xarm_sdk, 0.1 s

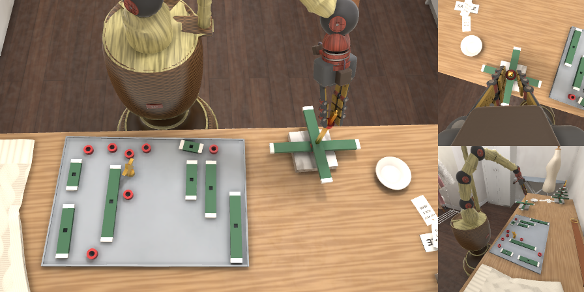R 463 523 210, 41 14 -90, 34 -94 1, 25. Base. Camera 955 174 1080, -43 5 -90, 3 100 4
arm.set_servo_cartesian([462.7, 522.9, 209.8, 179.4, -25.8, 20.1])
arm.set_gripper_position(162)
base.move(0.0, 0.0, 0.0)

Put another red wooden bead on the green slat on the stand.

arm.set_servo_cartesian([463.4, 524.2, 165.9, 179.7, -26.1, 20.2])
arm.set_gripper_position(3)
